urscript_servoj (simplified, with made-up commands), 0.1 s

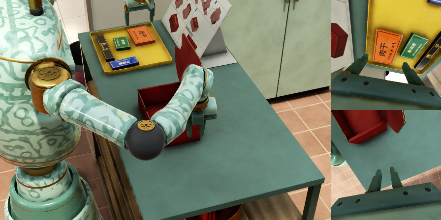R joints 97 60 -92 112 119 -96 3, 466 -264 166, 4 12 -99, 98 -21 1, 24. L joints 75 64 -74 67 102 -100 -54, 510 570 91, -1 20 -98, -100 -3 1, 95. Torso joints 299. Base. Camera 42 -1409 1228, 22 75 -63, 96 -29 -2
right: servoj([1.6865, 1.0456, -1.6047, 1.9503, 2.0771, -1.6733, 0.0493])
right: rq_move(198)
left: servoj([1.3163, 1.1170, -1.2853, 1.1734, 1.7721, -1.7426, -0.9344])
left: rq_move(34)
set_torso([0.299])
set_base([0.000, 0.000, 0.0000])

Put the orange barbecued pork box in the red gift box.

left: servoj([1.2399, 1.0752, -1.2845, 1.0967, 1.7061, -1.6174, -1.0048])
set_base([0.000, 0.000, 0.0002])
